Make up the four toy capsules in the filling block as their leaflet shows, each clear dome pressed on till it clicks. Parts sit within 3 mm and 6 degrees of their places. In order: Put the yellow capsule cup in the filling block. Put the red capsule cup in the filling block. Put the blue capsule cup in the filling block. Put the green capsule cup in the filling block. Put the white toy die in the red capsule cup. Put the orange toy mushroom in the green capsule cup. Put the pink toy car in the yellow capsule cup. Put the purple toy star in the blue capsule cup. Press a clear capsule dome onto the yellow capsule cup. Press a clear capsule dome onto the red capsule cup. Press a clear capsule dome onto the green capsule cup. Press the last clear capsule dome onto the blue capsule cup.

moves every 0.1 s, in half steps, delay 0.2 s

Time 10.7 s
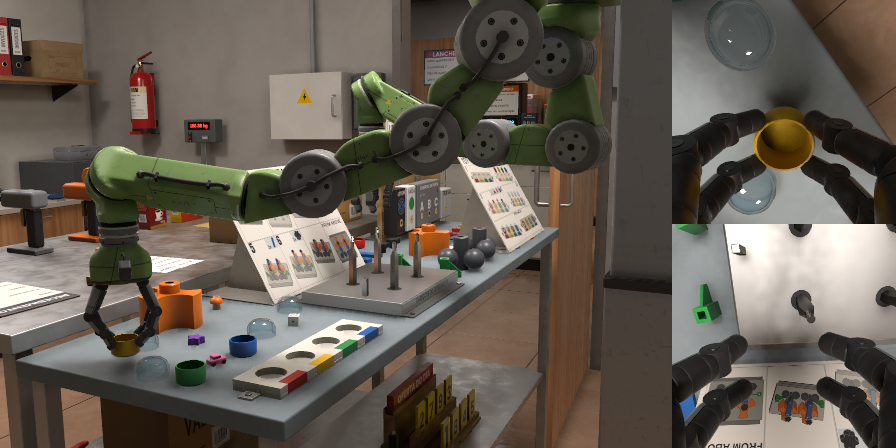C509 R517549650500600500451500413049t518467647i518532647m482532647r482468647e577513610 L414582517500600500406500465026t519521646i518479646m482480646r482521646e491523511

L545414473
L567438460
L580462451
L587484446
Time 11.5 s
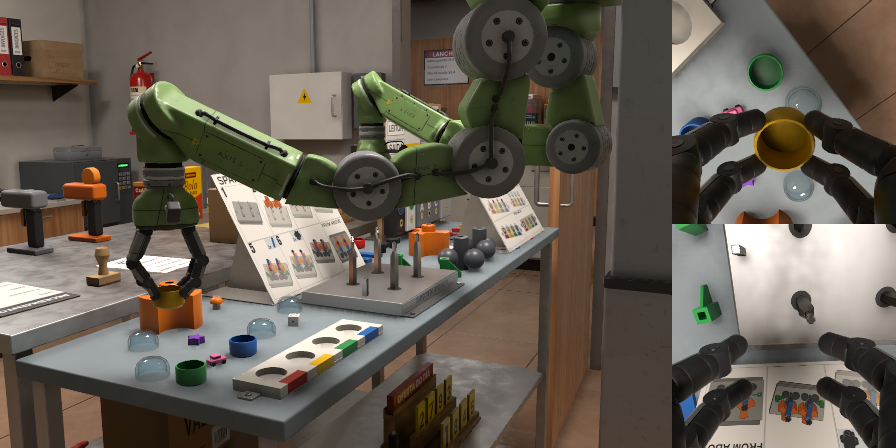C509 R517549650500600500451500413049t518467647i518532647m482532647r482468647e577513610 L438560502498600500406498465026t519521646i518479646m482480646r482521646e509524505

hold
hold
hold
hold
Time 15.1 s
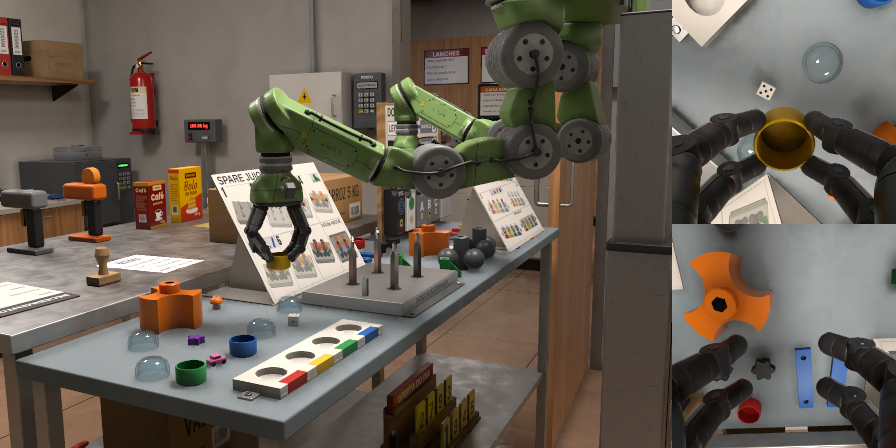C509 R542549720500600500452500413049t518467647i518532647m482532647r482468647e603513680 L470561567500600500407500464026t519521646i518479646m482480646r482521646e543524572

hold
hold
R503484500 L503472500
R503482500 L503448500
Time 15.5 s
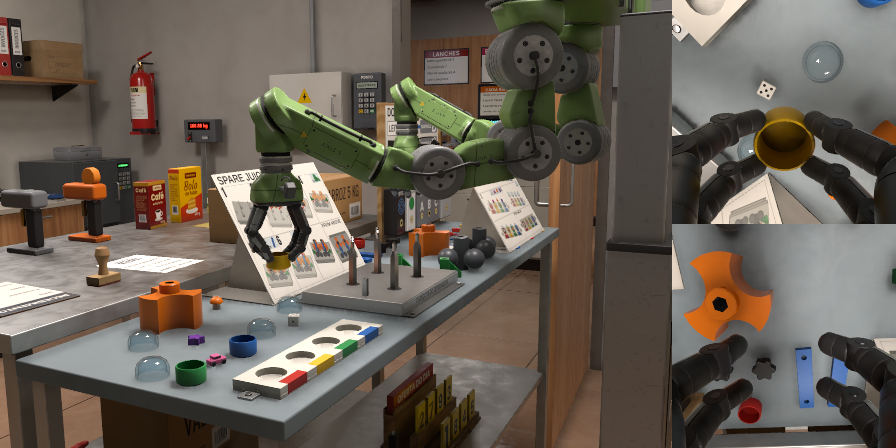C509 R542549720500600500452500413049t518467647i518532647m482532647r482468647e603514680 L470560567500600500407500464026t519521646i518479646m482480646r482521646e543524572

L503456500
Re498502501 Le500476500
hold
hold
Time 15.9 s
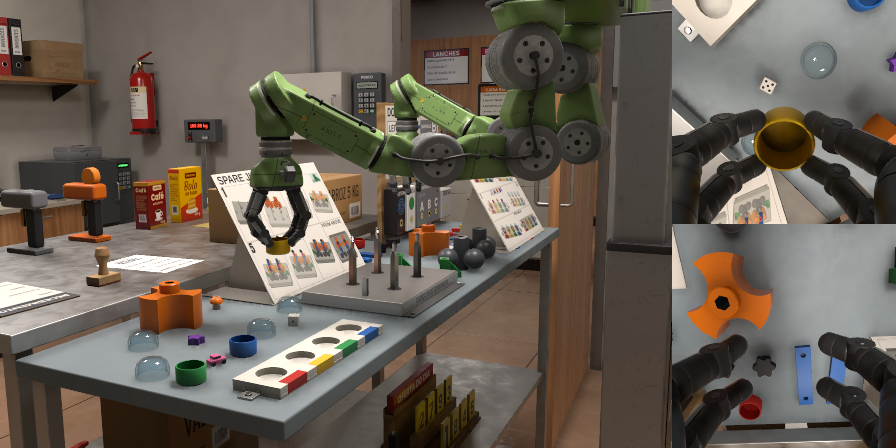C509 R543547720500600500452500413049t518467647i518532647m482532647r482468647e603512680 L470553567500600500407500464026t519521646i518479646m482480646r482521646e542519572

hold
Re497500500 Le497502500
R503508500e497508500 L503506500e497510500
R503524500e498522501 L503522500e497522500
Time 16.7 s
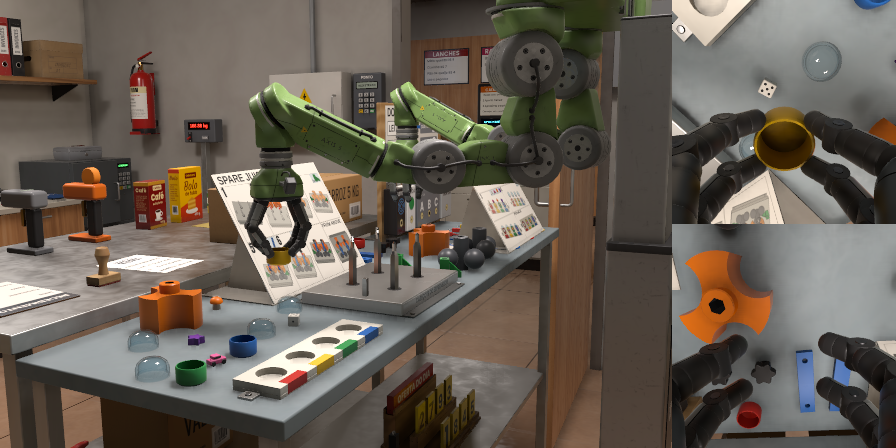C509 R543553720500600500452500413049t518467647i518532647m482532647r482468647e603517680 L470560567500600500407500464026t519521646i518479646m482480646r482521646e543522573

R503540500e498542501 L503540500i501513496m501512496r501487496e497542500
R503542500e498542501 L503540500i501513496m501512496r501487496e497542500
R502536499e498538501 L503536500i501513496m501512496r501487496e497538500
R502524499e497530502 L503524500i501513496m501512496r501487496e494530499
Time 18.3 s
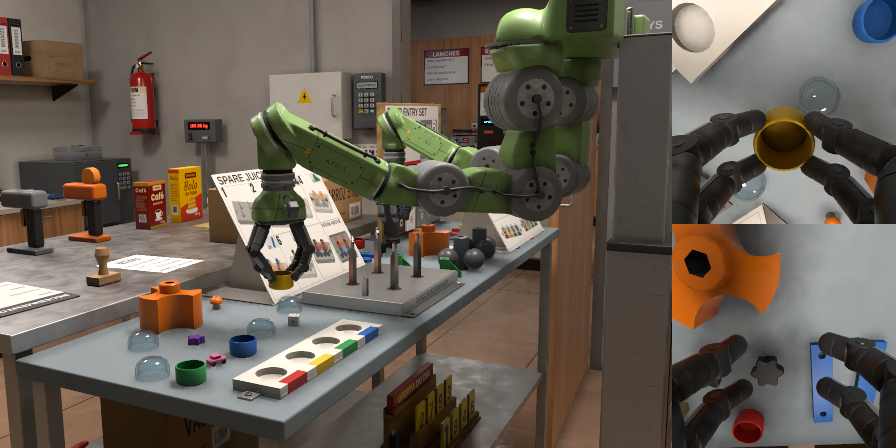C509 R533568730501600499452500412049t518467647i518532647m482532647r482468647e594530687 L472567555500600500407500464026t519521646i518479646m482480646r482521646e543532569

R437504573 L523502394i501513495m501512496r501487495
R437508573e466486531 L522506395i501513495m501512496r501487495e501486460
R439516569e444468553 L522514399i501513496m501512496r501487496
R444524563 L522526409i501512496m501512496r501487496
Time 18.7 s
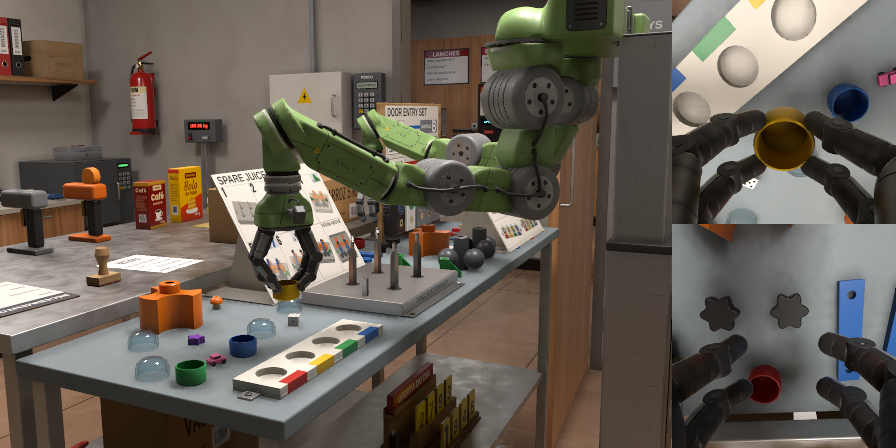C509 R520569746501600499452500412049t518467647i518532647m482532647r482468647e581523699 L477566532500600501407501464025t519521646i518480646m482480646r482521646e544530560

R458532549 L516542435i501512496m501512496r501487496
R475534530 L510544462i502512496m502512496r501486496e504512488
R490522514 L507528483i502512496m502512496r502486496e506502498
R499506506 Li502512496m502512496r502486495e502500503
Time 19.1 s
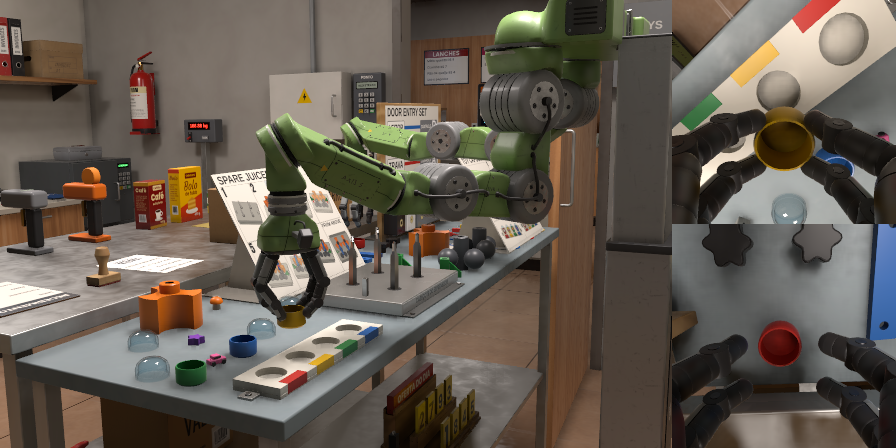C509 R509575758501600499452500413049t518467647i518532647m482532647r482468647e570515710 L480574515501600501407501464025t519521646i518480646m482480646r482521646e543531552

Li502513496m502512496r502486495
Lt499492498i502513496m502512496r502486495
Li502513496m502512496r502487495
Li502513496m502512496r502487495
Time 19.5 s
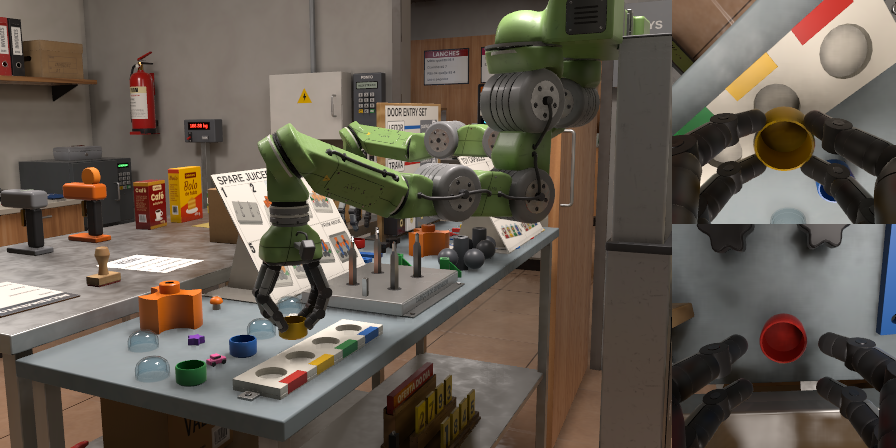C509 R508577759500600500452500413049t518467647i518532647m482532647r482468647e569515711 L480576514500600500407500464026t519521646i518480646m482480646r482521646e544532552

L501500502i502513496m502512496r502487495
L501500502i502513496m502512496r502487496
L501498502i502513496m502512496r502487496
Li502513496m502512496r502487496
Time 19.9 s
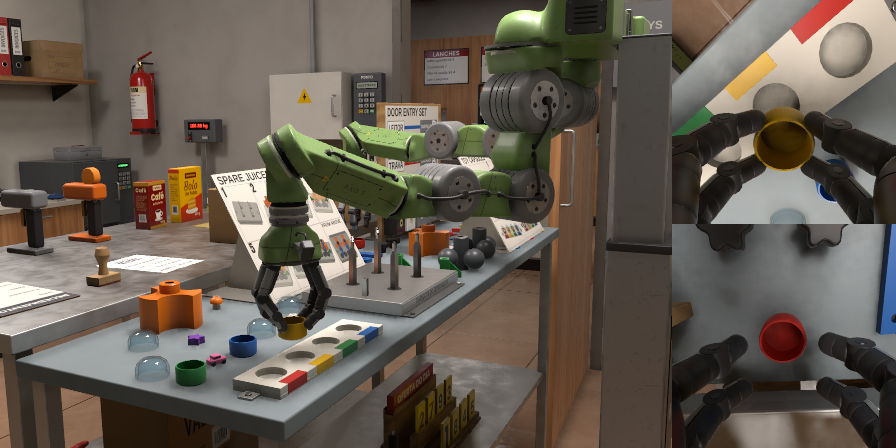C509 R508577759500600500452500413049t518467647i518532647m482532647r482468647e569515711 L480576514501600500407501464026t518521646i518479646m482479646r482521646e544532552

Li502513496m502512496r502487496
Li502513496m502512496r502487495
R506512498 L509510496i502512496m502512496r502487495
R509530499 L519526492i502512496m502512496r502487495
R510538498 L520536491i502513496m502512496r502487496
R509534499t500501500i500499500m500499500r500501500 L513534494i502513496m502512496r502487496
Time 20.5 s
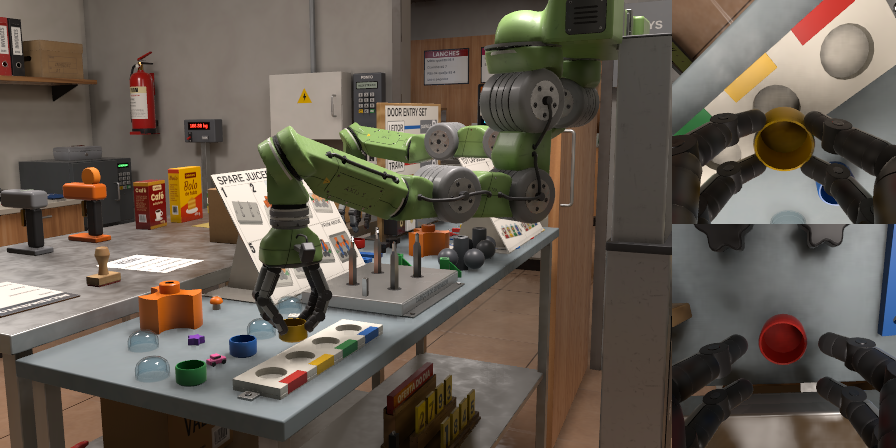C509 R509579759500600500452500413049t518467647i518532647m482532647r482468647e569516711 L481578513500600500407500464026t518521646i518480646m482479646r482521646e545532552

R504528499t500507500i500493500m500493500r500507500 L506530498i502513496m502512496r502487496
R503522500t500512500i500488500m500488500r500512500 L504522499i501511496m501511496r501488496
R504514499t500512500i500488500m500488500r500512500 L503514500t500497499i501505499m501505499r501495499
Rt500503499i500497499m500497499r500503499 Lt500501500i500500499m500499500r500501500
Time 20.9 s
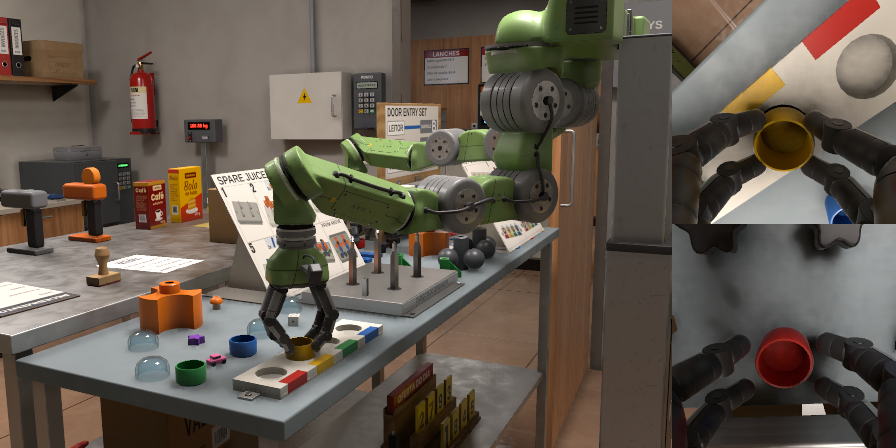C509 R509586759500600500452500413042t518471647i518529647m482529647r482471647e570520711 L483585512500600500407500464026t518521646i518479646m482479646r482520646e547537552

Rt500505498i500492497m500492497r500508497 Li500499500r500501500
Rt500509496i500487495m500486495r500513495 Lt500502500i500499500m500499500r500502500
R502498499t500510497i500486496m500485496r500514496 Lt500502500i500498500m500498500r500502500
Rm500487496 Lt500504500i500496500m500496500r500504500
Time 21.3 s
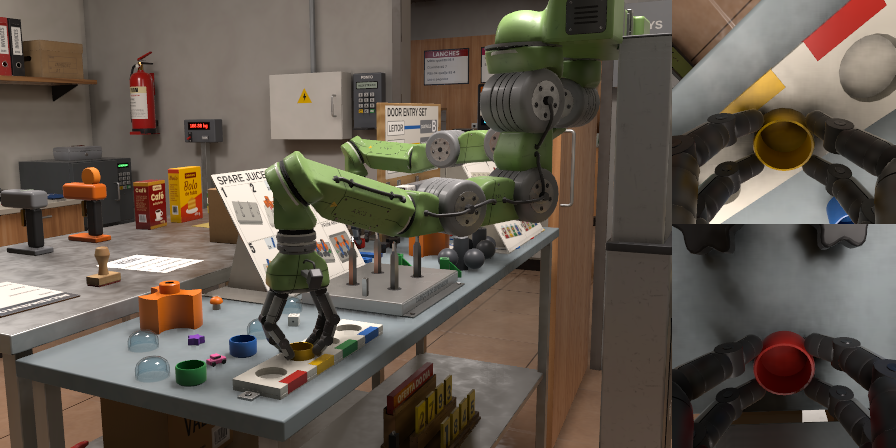C509 R510588759500600500452500413027t518478646i518522646m482522646r482478646e570521711 L483586512500600500407500464029t518522646i518478646m482478646r482522646e547538552

Lt500510500i500490500m500490500r500510500
Rr500513496 Lt500508500r500508500
Lm500494500
Li500498500
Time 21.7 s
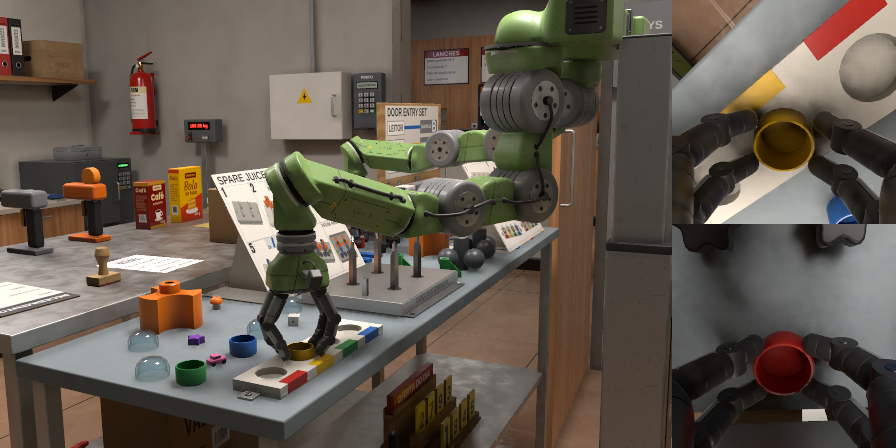C509 R509587759500600500452500413025t519479646i518520646m482521646r482479646e570521711 L483586512500600500407501464043t518530646i518471646m482471646r482529646e547538552

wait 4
R506498501
hold
hold
R504498499
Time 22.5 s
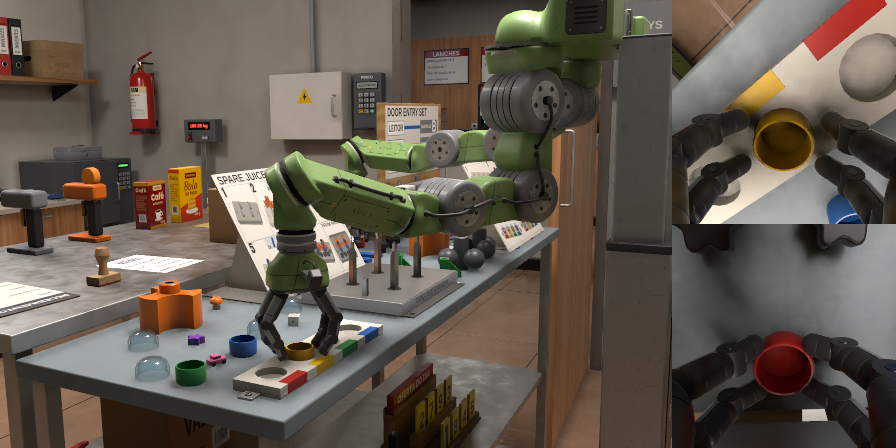C509 R509587759500600500452500413025t519479646i518520646m482521646r482479646e570521711 L483586512500600500407501464049t518532646i518468646m482468646r482532646e547538552

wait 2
R504490499e499496498 L503492500e501496502
R504476499e500484500 L503476500e501482502
R503462500e499468498 L503460500e500470500
R504458499e498464501 L503458500e498466501
R504464499e498466501 L503464500e500468500
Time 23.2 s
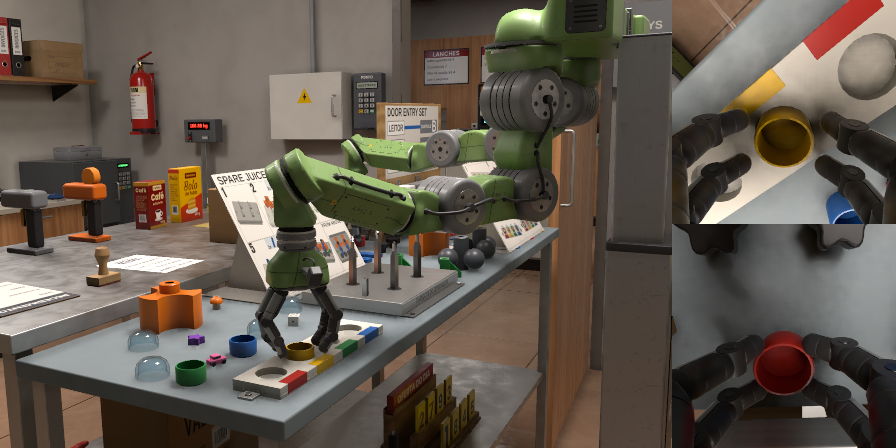C509 R510585759500600500452500412025t519479646i518520646m482521646r482479646e570520710 L483584512500600500407500464049t518532646i518468646m482468646r482532646e547536552

R504472499e498468501 L503472500e498472501
Re499472498 Le501480502
hold
hold
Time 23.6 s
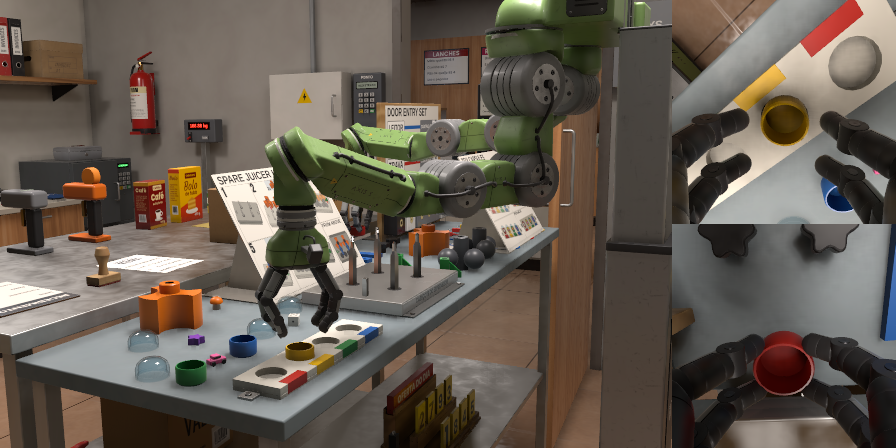C509 R510578759500600500452500413025t519479646i518520646m482521646r482479646e570513711 L483577512500600500407500464049t518532646i518468646m482468646r482532646e547529552

hold
hold
R503470498500488500500 L500470507498492501500
R505440497501474502500 L501442519498484501500
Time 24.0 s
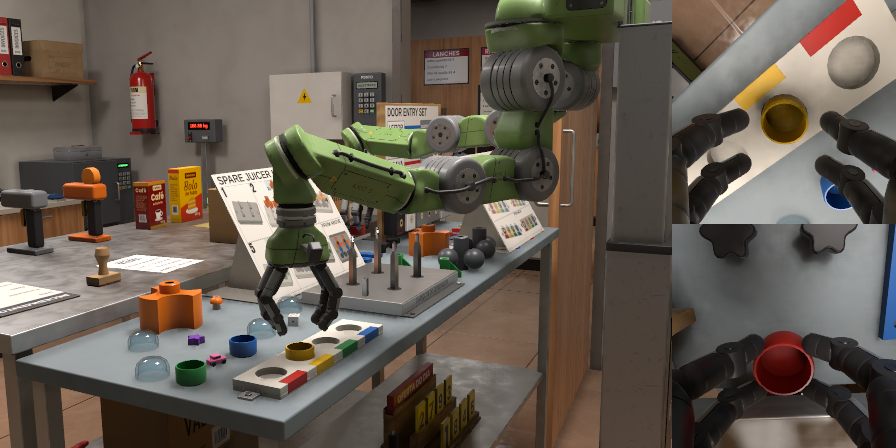C509 R510578759500600500452500413025t519479646i518520646m482521646r482479646e570511711 L483576512500600500407500464049t518532646i518468646m482468646r482532646e547528552

R510416493501464502500 L498432543501476502500
R518410487500458500500 L498440567501472502500
R526406477499456498500 L495454587500470500500
R536416465499456498500 L491472596502470499500
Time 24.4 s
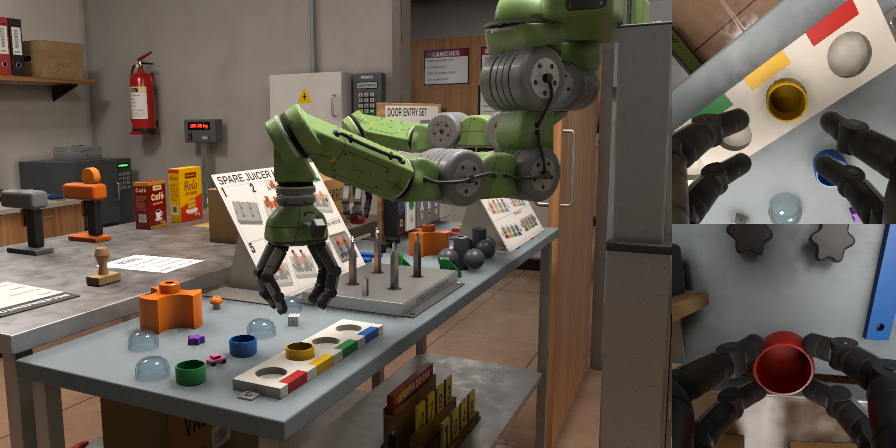C509 R510567758499600501466500406025t519479646i518520646m482521646r482479646e571509709 L482567517499600500411499455049t518532646i518468646m482468646r482532646e547525554

R549438449499454498500 L489486600502470499500
R559462434499454498500 L491494599502470499500
R565482428499456498500e554518448 L492498601502470499500e499502520
R566494430498458497500 L492498601500470500500e501508536
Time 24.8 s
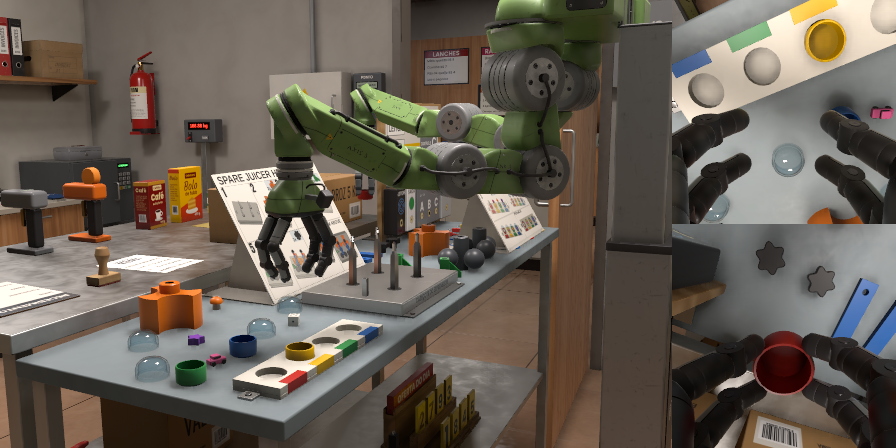C509 R517550751499600501498501400025t519479646i518520646m482521646r482479646e577504704 L480560536499600499423499436049t518532646i518468646m482468646r482532646e549523562

R560500439498462497500 L492498601501472502500
R548502450498470497500 L493500595503474500500
R528502471499482498500 L492500583502476499500
R511502488 L494498568502480499500
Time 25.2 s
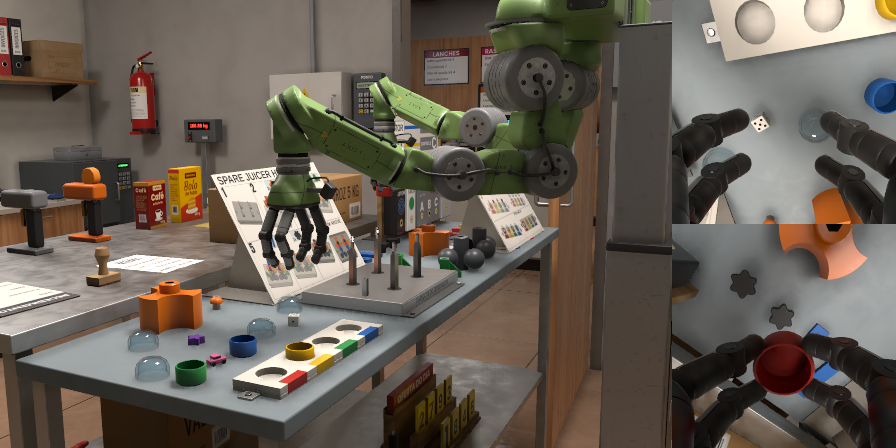C509 R530547737499600501529501404025t519479646i518520646m482521646r482479646e590507692 L479560558499600499439499421049t518532646i518468646m482468646r482532646e550525570

Re491508504 L497498538501488502500
L499498513501496502500
R503498500499500498500 L503500500
hold
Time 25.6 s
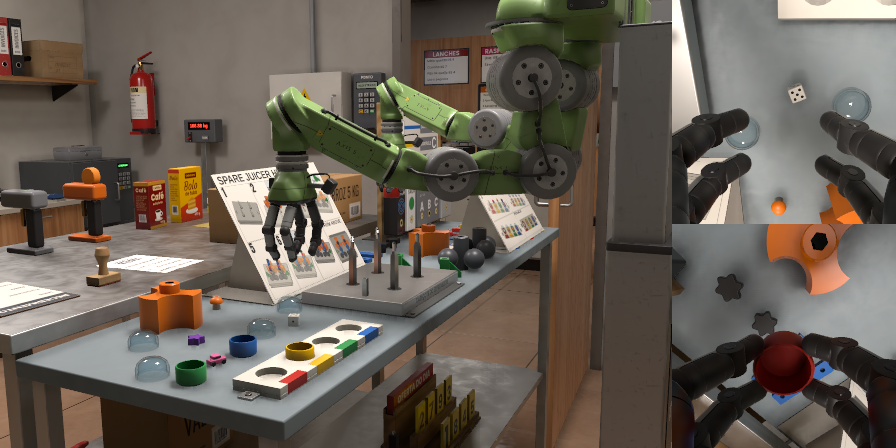C509 R533548733499600500536501407025t519479646i518520646m482521646r482479646e593508689 L477560572500600499451499413049t518532646i518468646m482468646r482532646e549526574

L503498498
hold
hold
R502502499
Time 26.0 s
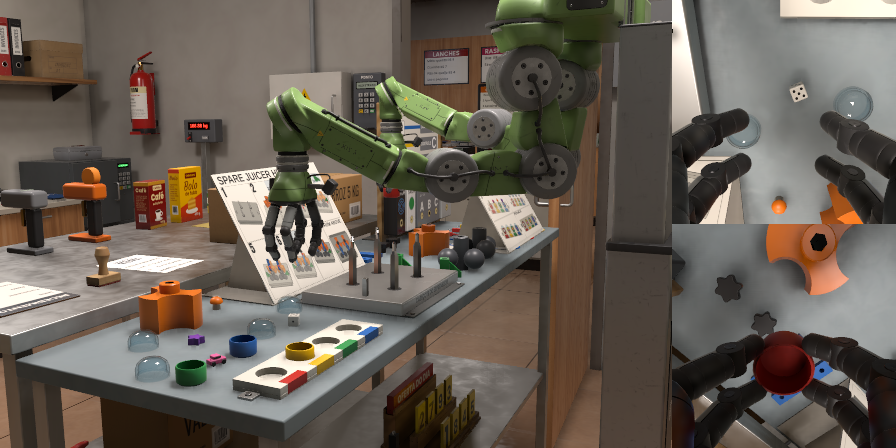C509 R533548733500600500536500407025t519479646i518520646m482521646r482479646e593508690 L477560572499600500451499413049t518532646i518468646m482468646r482532646e549526574

hold
R502500499
hold
hold
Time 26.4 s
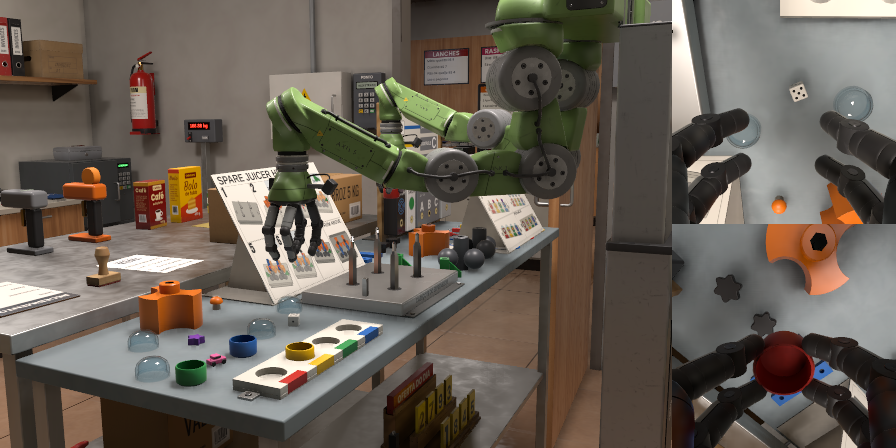C509 R533548733500600500536500407025t519479646i518520646m482521646r482479646e593508690 L477560572499600500451500413049t518532646i518468646m482468646r482532646e549526574

hold
B499503500
B498509500
B496516500
B494522500
B492528501
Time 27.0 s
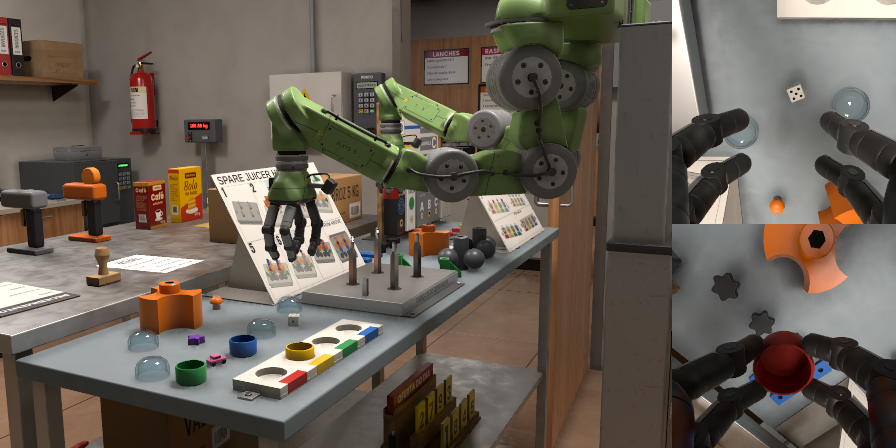C509 R532548732500600500536500407025t519479646i518520646m482521646r482479646e592508688 L477560570499600499451499413049t518532646i518468646m482468646r482532646e549526573

B491534501
B490539501
B488544500
B487549500
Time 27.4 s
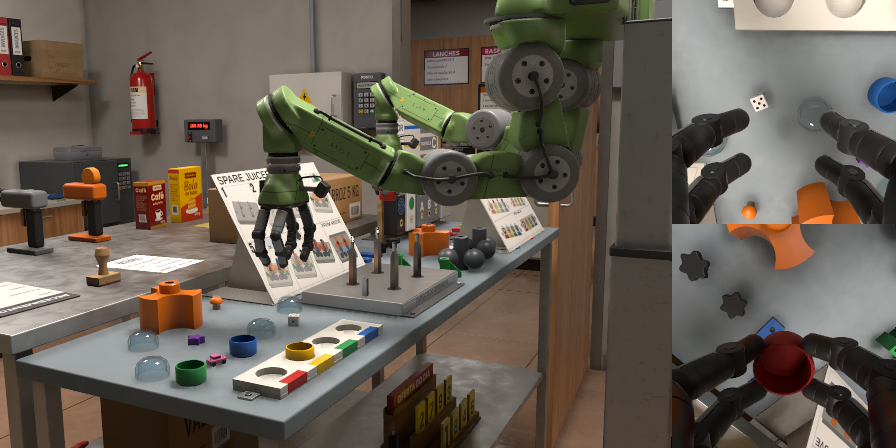C509 R529548718500600500536500407025t519479646i518520646m482521646r482479646e589508676 L474560557499600500451499413049t518532646i518468646m482468646r482532646e546526561

B486553501
Ri501488496m501488496r501513495 B485556501
Ri501488496m501488496r501513495 B484560501
Ri501488496m501488496r501513496 B483563501
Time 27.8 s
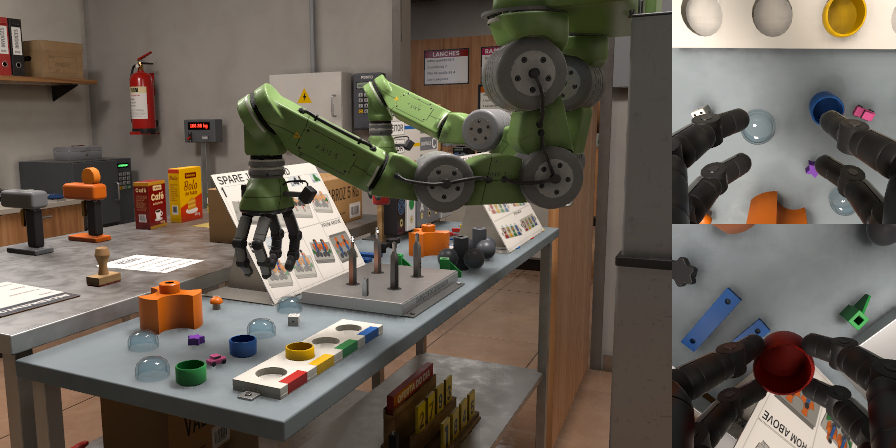C509 R523548697500600500536500407025t519479646i518520646m482521646r482479646e584508656 L468560535499600500451499413049t518532646i518468646m482468646r482532646e541526540

Ri501488496m501487496r501513496 B483565501
Ri501488496m501487496r501513496 B482566501
Ri501488496m501488496r501513496 B482567501
Ri501488496m501488496r501513496 B482567501
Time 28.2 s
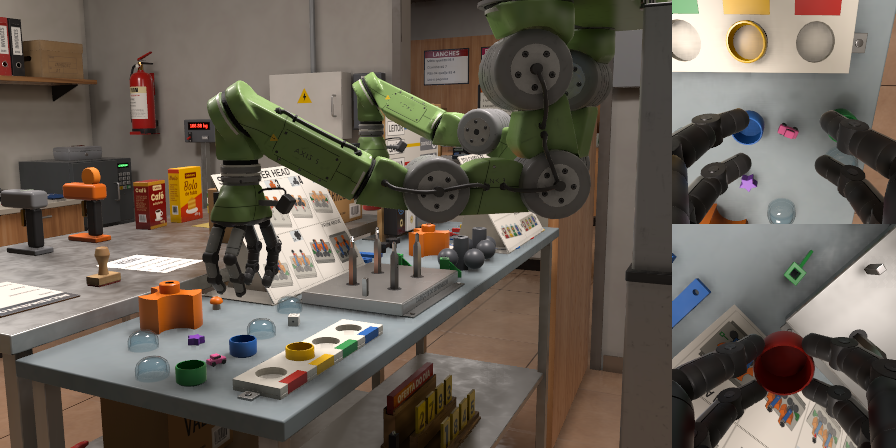C509 R516548669500600500537500407025t519480646i518520646m482521646r482479646e577508629 L462560507499600500452499412049t518532646i518468646m482468646r482532646e535526513

Ri501488496m501488496r501513496 B483567501
Ri501488496m501488496r501513496 B483565501
Ri501488496m501487496r501513496 B483564501
Ri501488496m501487496r501513496 B483561501
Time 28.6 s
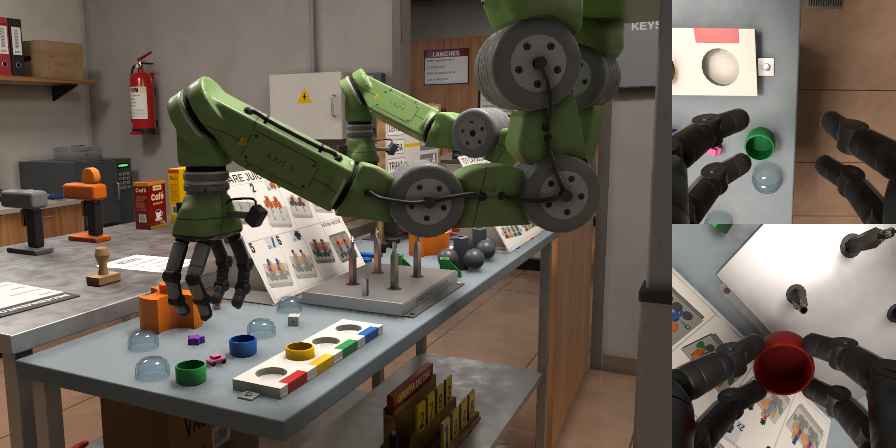C509 R509548640500600500537500407025t519480646i518520646m482521646r482479646e570508600 L455560478499600500452500412049t518532646i518468646m482468646r482532646e528526484

Ri501488496m501488496r501513496 B484559501
Ri501488496m501488496r501513496 B485555501
Ri501488496m501488496r501513496 B487551501
Ri501488496m501487496r501513496 B488547501
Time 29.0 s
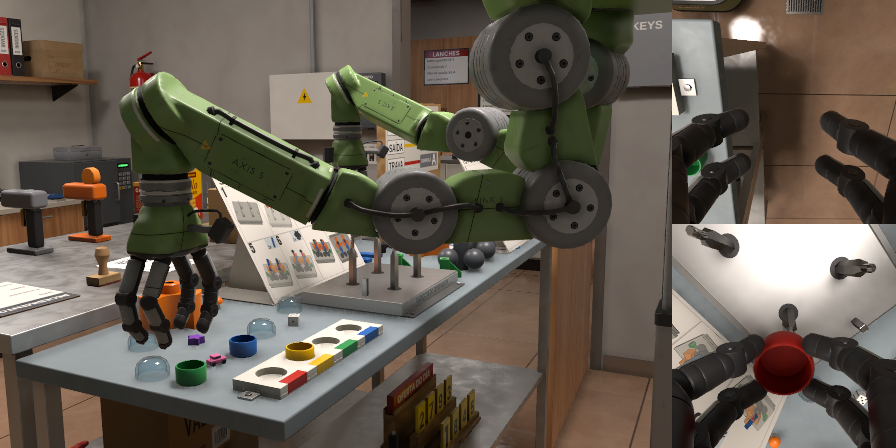C509 R502548613500600500537500407025t519480646i518520646m482521646r482479646e563508573 L448560451499600500452500412049t518532646i518468646m482468646r482532646e521526457

Ri502488496m502487496r502513496 B489542501
Ri502488496m502488496r502513496 B490537501
Ri502488496m502488496r502513496 B492531500
Ri502488496m502488496r502513496 B493525500
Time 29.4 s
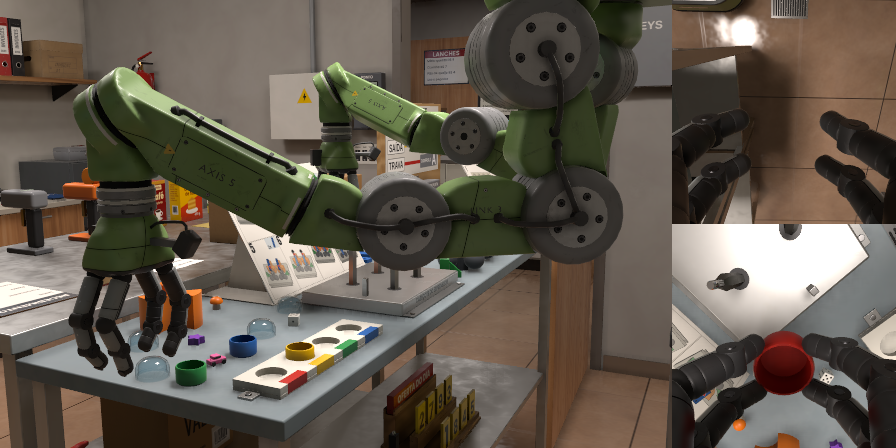C509 R497548593500600500538500407025t519480646i518520646m482521646r482479646e558508553 L444561431500600500452500412049t518532646i518468646m482468646r482532646e516526437

Ri502488496m502487496r502513496 B495519500
Ri502488496m502487496r502513496 B497512500
Ri502488496m502488496r502513496 B499506500
Ri502488496m502488496r502513496
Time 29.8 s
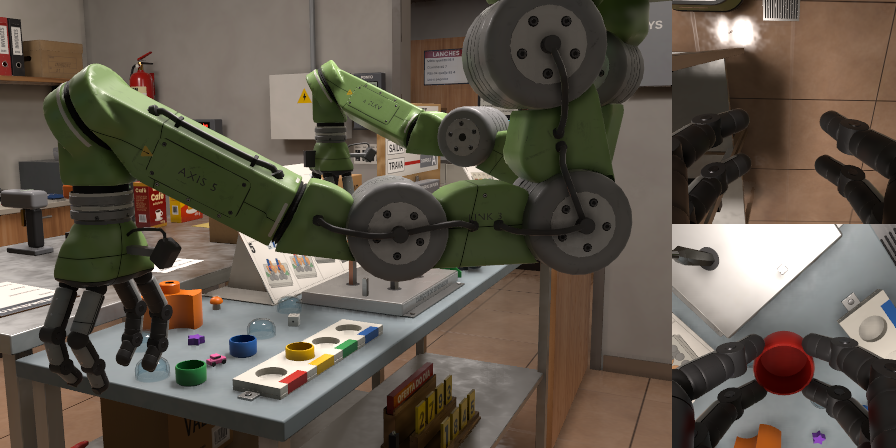C509 R495548583500600500538500407025t519480646i518520646m482521646r482479646e555508541 L442560421499600500452500412049t518532646i518468646m482468646r482532646e514526425

Ri502488496m502488496r502513496
Rt499508497i502488496m502487496r502513496
Ri502488496m502487496r502513496
Ri502488496m502488496r502513496
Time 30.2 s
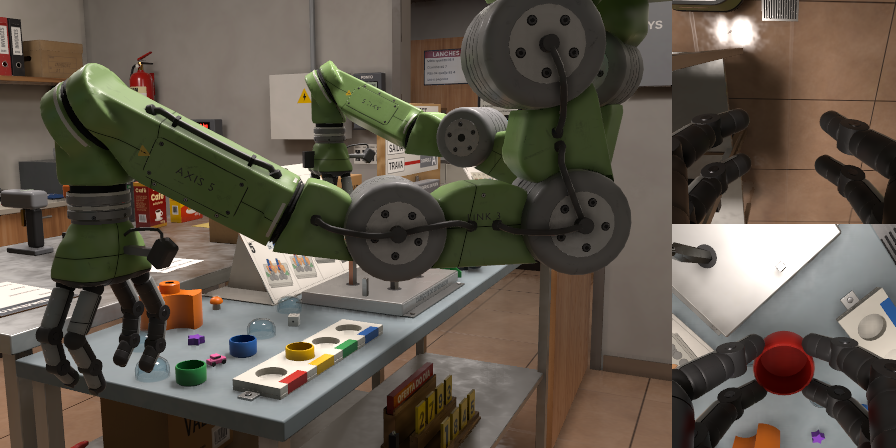C509 R494548583500600500538500407025t519480646i518520646m482521646r482479646e555508540 L441560421499600500452499412049t518532646i518468646m482468646r482532646e513526424

Ri502488496m502487496r502513496
Ri502488496m502487496r502513496
Ri502488496m502487496r502513496
Ri502488496m502487496r502513496
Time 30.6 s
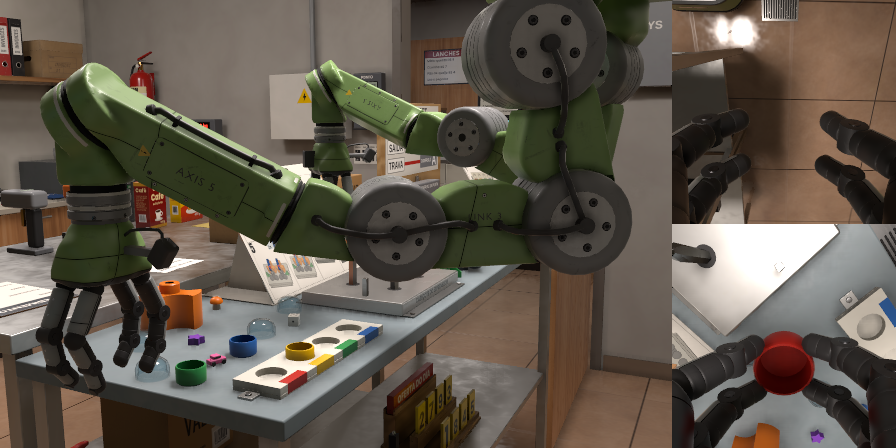C509 R494548582500600500538500407025t518479646i518520646m482521646r482479646e555508540 L441560420499600500452500412049t518532646i518468646m482468646r482532646e513526424

Ri502488496m502487496r502513496
R501500490i502488496m502487496r502513496
R495502465i502488496m502487496r502513496e498512487
R488504438i502488496m502487496r502513496e499520474 Le498498501
